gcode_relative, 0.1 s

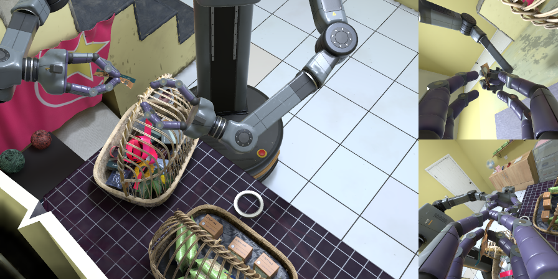R 568 -349 1278, -8 94 -33, 81 -13 -57, 0, tips 22 -5 177, 22 8 178, -22 2 174, -22 -17 180. L 584 -255 1213, -35 -87 33, 70 -49 -53, 39, tips 22 29 176, 22 -29 176, -22 -29 176, -22 29 176. Camera 1405 -150 2202, -56 3 -83, 7 100 -1

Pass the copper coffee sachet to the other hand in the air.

T1 G91 G1 X-0.2 Y0.0 Z0.5
T2 G91 G1 X-8.5 Y-3.9 Z-2.5 A-2.3 B5.4 C2.0 S39.5
